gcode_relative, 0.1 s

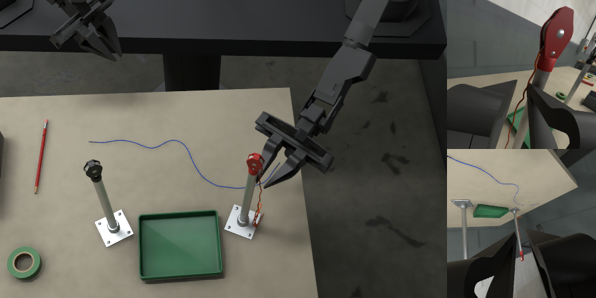R 328 -144 182, 56 68 -48, -79 61 -5, 14. L 614 136 224, 79 -60 -8, -61 -79 -5, 14. Camera 1031 22 1178, -45 4 -89, 1 100 4

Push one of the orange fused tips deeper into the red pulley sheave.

T2 G91 G1 X0.0 Y0.0 Z0.0 A0.0 B0.0 C0.0 S14.5
